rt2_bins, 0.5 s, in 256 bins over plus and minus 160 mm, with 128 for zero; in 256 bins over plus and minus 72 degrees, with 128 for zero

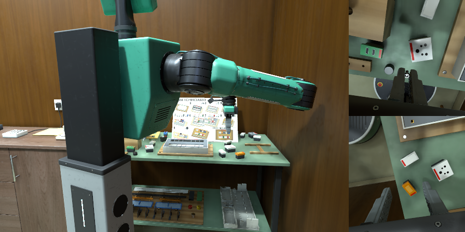R 553 -226 157, 0 0 -100, 94 34 0, 52. L 425 211 93, -1 1 -100, 33 -95 -1, 8. Base. Camera -608 -531 459, 87 46 -20, 46 -89 -2

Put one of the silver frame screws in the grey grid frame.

0 128 127 128 128 128 128 134 192 49 127 128 128 128 255 128 128 128
